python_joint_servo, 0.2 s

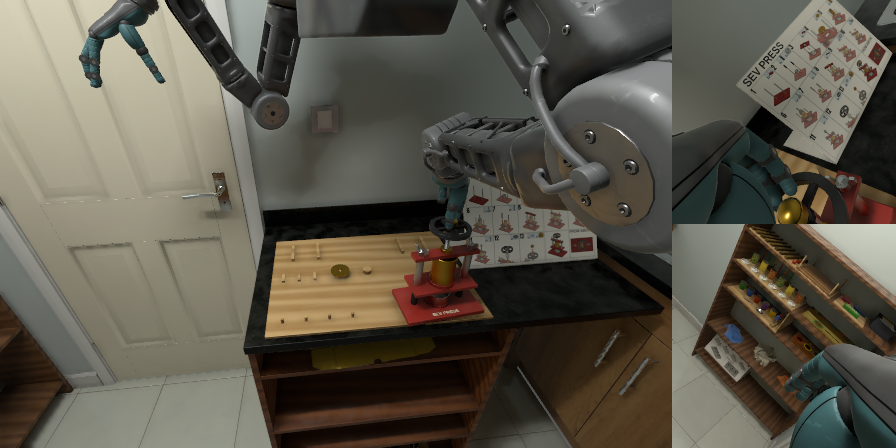R joints 10 11 -9 144 7 -115 16, 412 -206 1402, 0 0 -100, 100 0 0, 96, tips 15 -12 123, 21 106 124, 4 106 125, -13 107 122. L joints -2 56 -113 131 1 -48 -40, -182 126 1121, 0 1 -100, 73 68 1, 28, tips 16 -26 124, 24 -69 125, 6 -68 124, -11 -42 59. Torso joints 745. Base. Camera 250 593 1465, -28 -81 -51, -94 34 -2
right.servo_j([0.166, 0.199, -0.152, 2.510, 0.116, -2.002, 0.276])
right.gripper.move(0.096)
right.move_thumb(0.015, -0.012, 0.123)
right.move_index(0.021, 0.106, 0.124)
right.move_middle(0.004, 0.106, 0.125)
right.move_ring(-0.013, 0.107, 0.122)
left.servo_j([-0.042, 0.983, -1.972, 2.288, 0.025, -0.839, -0.690])
left.gripper.move(0.028)
left.move_thumb(0.016, -0.026, 0.124)
left.move_index(0.024, -0.069, 0.125)
left.move_middle(0.006, -0.068, 0.124)
left.move_ring(-0.011, -0.042, 0.059)
torso.move(0.745)
base.move(0.000, 0.000, 0.000)

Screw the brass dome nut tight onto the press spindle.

right.servo_j([0.167, 0.199, -0.152, 2.510, 0.115, -2.002, 0.276])
left.servo_j([-0.324, 1.094, -1.773, 2.254, -0.416, -0.617, -0.183])
left.gripper.move(0.030)
left.move_thumb(0.016, -0.025, 0.124)
left.move_middle(0.006, -0.069, 0.125)
left.move_ring(-0.010, -0.041, 0.063)
